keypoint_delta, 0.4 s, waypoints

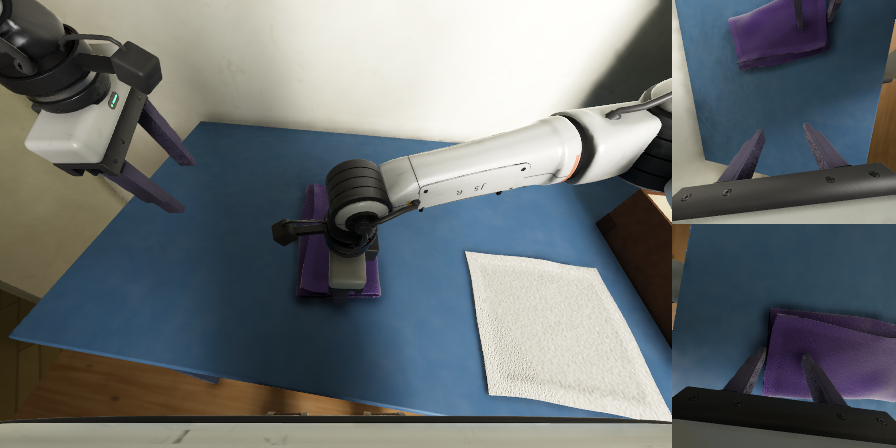R 6 453 227, -6 99 12, 1 -12 99, 65. L -239 266 292, 0 96 29, 0 29 -96, 71. Base. Head 0 52. Camera 476, 0 78 62, 100 0 0

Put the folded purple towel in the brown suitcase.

R500507500500499505500500496 L500500500 B500500500
